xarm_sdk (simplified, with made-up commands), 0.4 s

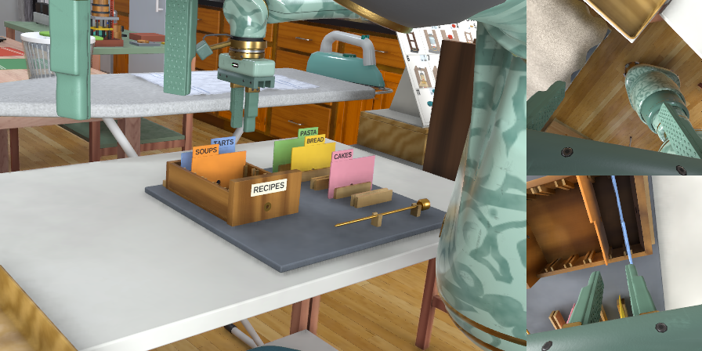R 578 -289 137, -1 0 -100, 90 -44 -1, 28. L 324 398 321, 0 0 -100, 0 -100 0, 110. Base. Camera 39 786 407, 40 -87 -29, -90 -43 7
right.set_servo_cartesian([577.9, -289.2, 137.1, -179.3, 0.3, 64.2])
right.set_gripper_position(214)
left.set_servo_cartesian([324.0, 397.9, 320.6, 179.9, 0.0, 0.1])
left.set_gripper_position(850)
base.move(0.0, 0.0, 0.0)

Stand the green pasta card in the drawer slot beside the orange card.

right.set_servo_cartesian([554.7, -386.1, 130.6, -179.4, 0.2, 64.2])
left.set_servo_cartesian([324.1, 398.0, 320.5, 180.0, 0.0, 0.1])
